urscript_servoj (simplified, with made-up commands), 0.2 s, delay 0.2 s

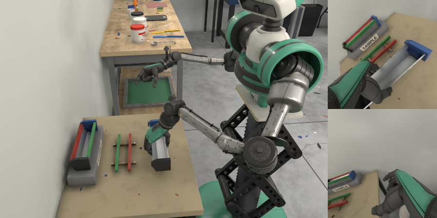R joints -10 37 11 114 61 -44 44, 491 -274 141, 34 75 -56, 91 -42 -1, 57, tips 14 -2 125, 15 95 126, 6 44 74, -10 40 66, -22 39 59. L joints 38 44 -50 111 41 -78 44, 449 134 63, -22 -3 -97, -97 15 22, 39, tips 24 -21 123, 18 -75 125, 4 -74 125, -12 -73 121, -28 -74 109. Torso joints 350. Base. Camera 498 999 813, -7 -84 -55, -100 9 -2
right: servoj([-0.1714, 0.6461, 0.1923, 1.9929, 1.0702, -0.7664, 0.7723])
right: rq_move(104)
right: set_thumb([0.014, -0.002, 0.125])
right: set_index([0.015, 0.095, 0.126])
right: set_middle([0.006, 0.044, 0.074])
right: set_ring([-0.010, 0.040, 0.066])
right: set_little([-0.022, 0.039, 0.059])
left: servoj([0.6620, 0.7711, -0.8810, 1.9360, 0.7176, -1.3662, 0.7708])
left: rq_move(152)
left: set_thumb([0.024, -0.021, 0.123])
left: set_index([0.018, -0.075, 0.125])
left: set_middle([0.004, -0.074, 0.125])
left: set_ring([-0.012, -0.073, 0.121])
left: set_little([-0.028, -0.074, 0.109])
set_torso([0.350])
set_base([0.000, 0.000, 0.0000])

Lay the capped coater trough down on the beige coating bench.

right: servoj([-0.1726, 0.6460, 0.1930, 1.9932, 1.0713, -0.7658, 0.7713])
right: set_thumb([0.015, -0.002, 0.125])
right: set_ring([-0.010, 0.041, 0.066])
right: set_little([-0.021, 0.039, 0.060])
left: servoj([0.6234, 0.7527, -0.9253, 1.8829, 0.6201, -1.3126, 0.7778])
left: rq_move(192)
left: set_thumb([0.023, -0.070, 0.101])
left: set_index([0.020, -0.044, 0.115])
left: set_middle([0.005, -0.057, 0.119])
left: set_ring([-0.012, -0.066, 0.120])
left: set_little([-0.027, -0.071, 0.109])
